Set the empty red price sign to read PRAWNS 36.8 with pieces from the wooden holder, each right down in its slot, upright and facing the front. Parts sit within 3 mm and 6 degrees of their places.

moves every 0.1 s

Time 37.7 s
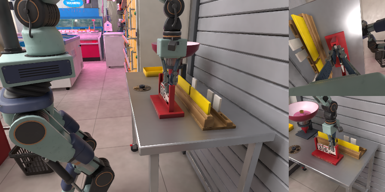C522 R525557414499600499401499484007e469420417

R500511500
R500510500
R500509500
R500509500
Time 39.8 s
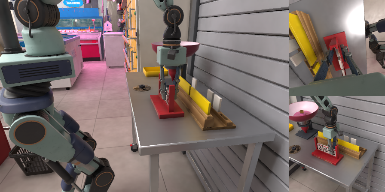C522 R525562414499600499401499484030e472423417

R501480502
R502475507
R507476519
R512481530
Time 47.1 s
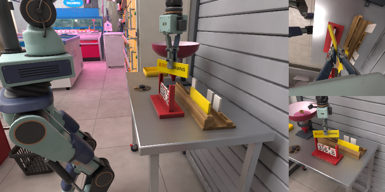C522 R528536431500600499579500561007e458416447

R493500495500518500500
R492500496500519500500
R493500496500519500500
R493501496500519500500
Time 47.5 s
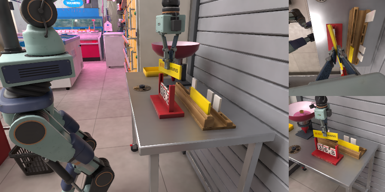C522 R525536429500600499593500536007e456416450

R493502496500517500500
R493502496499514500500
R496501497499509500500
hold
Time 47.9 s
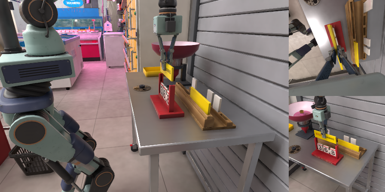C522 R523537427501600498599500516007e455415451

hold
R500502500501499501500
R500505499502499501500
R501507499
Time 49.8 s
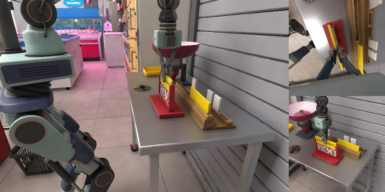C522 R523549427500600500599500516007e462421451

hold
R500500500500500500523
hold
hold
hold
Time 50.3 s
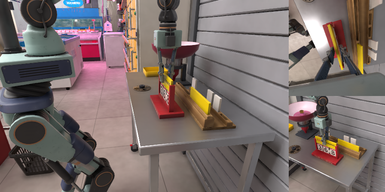C522 R523549427500600500599500516028e462421451

hold
hold
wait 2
R500495500500500501506
R500487500500500501525
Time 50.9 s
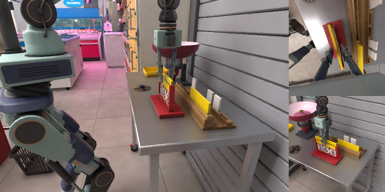C522 R523548427499600500599501516030e462421451

R499474500
R497463499500500500540
R488457498
R478458496500500500526
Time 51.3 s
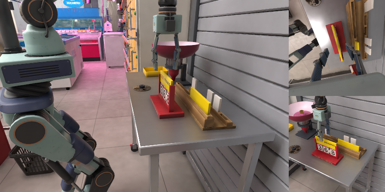C522 R521534426499600500599501516075e453413449

R469467494
R466477493500500500504
R473488494500500501500
R482494496
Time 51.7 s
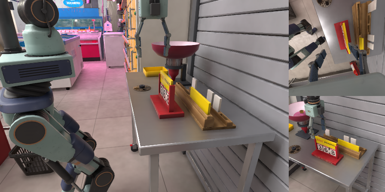C522 R508523424500600500599500516090e437404442

R492498499
hold
hold
hold
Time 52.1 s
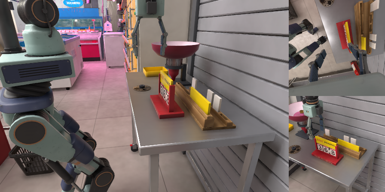C522 R506522424499600500599501516090e436403441

hold
hold
hold
hold
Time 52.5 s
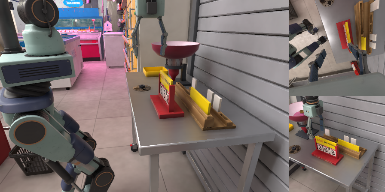C522 R506522424499600500599501516090e436403441

hold
hold
hold
hold
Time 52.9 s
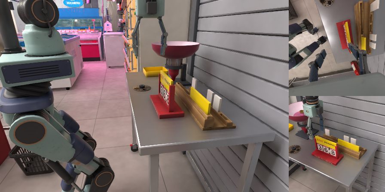C522 R506522424499600500599501516090e436403441

done
